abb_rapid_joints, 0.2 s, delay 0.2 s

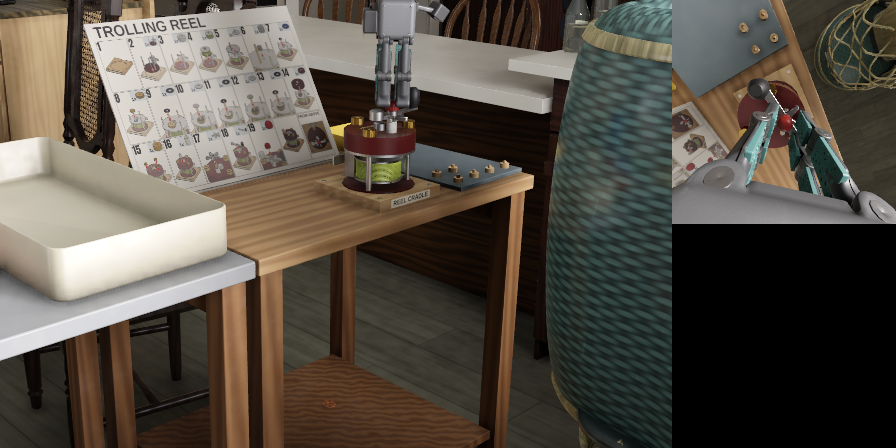R joints 169 2 17 122 -6 -48 158, 565 -95 170, 1 0 -100, -67 74 0, 25. Torso joints 439. Camera -363 1101 473, 62 -71 -33, -75 -66 1
MoveAbsJ [169.3,1.6,16.9,121.8,-6.2,-48.0,158.2], vmax, fine, tool0;
g_MoveTo 25.0;
Set_torso [439.3];

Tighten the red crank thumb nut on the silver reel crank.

MoveAbsJ [169.9,8.2,20.7,119.9,-14.5,-53.8,157.4], vmax, fine, tool0;
g_MoveTo 34.1;
